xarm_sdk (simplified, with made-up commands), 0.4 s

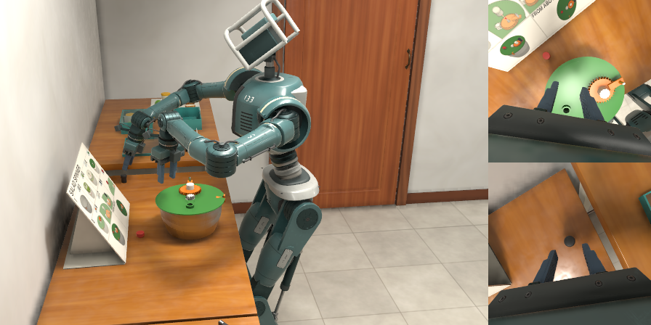R 522 -349 81, 31 -14 -94, -40 -92 0, 48. L 420 102 210, 8 -13 -99, -82 -57 1, 42. Base. Camera 641 1868 1007, -25 -89 -39, -96 27 0
right.set_servo_cartesian([522.0, -348.6, 81.4, 179.8, -19.9, -23.2])
right.set_gripper_position(370)
left.set_servo_cartesian([420.4, 101.6, 209.9, 179.6, -8.7, -55.4])
left.set_gripper_position(326)
base.move(0.0, 0.0, 0.0)

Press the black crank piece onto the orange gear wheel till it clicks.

right.set_servo_cartesian([523.6, -350.7, 72.9, 179.9, -20.0, -23.4])
left.set_servo_cartesian([477.2, 133.5, 214.3, 180.1, -13.9, -32.3])
base.move(-0.1, 0.2, 0.0)
